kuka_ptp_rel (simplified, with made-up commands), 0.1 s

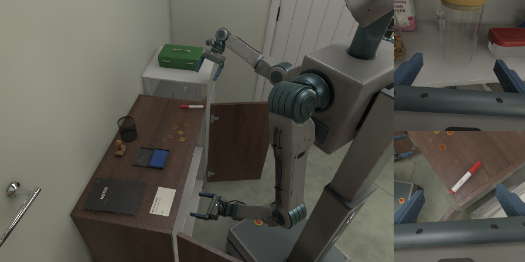R joints 55 -15 48 30 -102 -84, 725 63 984, -15 61 -78, 97 24 0, 110. L joints -20 3 59 -128 -46 151, 328 385 562, 79 56 -24, 58 -82 0, 110. Torso joints 796. Camera -307 826 1788, 60 -41 -69, -56 -83 1

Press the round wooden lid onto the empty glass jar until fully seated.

END
